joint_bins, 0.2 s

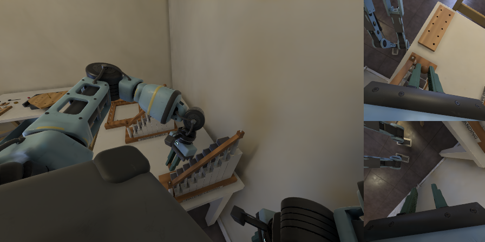R joints 151 2 -136 127 -75 36 164, 325 -55 151, 0 -1 -100, 89 45 -1, 34. L joints 129 53 -119 120 -66 90 50, 320 273 187, -49 9 -87, 19 98 0, 18. Torso joints 434. Base. Head 44 38. Camera 161 60 608, 57 55 -62, 69 -72 0

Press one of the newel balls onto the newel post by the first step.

128 128 128 128 128 128 128 80 125 122 131 144 128 121 143 1 128 128 128 128 128 128
